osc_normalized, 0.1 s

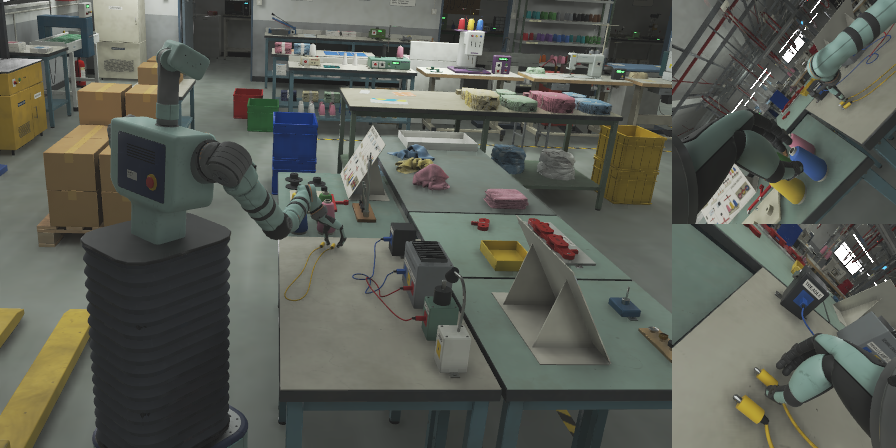R 578 -195 23, 7 3 -100, 47 -88 1, 25, tips 12 21 104, 18 59 105, 4 58 105. L 500 172 198, 30 -30 -91, -58 70 -42, 25, tips 13 -20 104, 18 -59 105, 3 -58 105. Base. Camera -1151 -1598 914, 73 59 -34, 64 -76 5

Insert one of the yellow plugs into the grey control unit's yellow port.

[0.000, 0.002, -0.035, 0.001, 0.013, 0.000, 0.38, 0.000, 0.000, 0.000, 0.000, 0.000, 0.000, 0.000, 0.000, 0.000, 0.000, 0.000, 0.000, 0.000, 0.000, 0.000, 0.37, 0.000, 0.000, 0.000, 0.000, 0.000, 0.000, 0.000, 0.000, 0.000, 0.000, 0.000, 0.000]
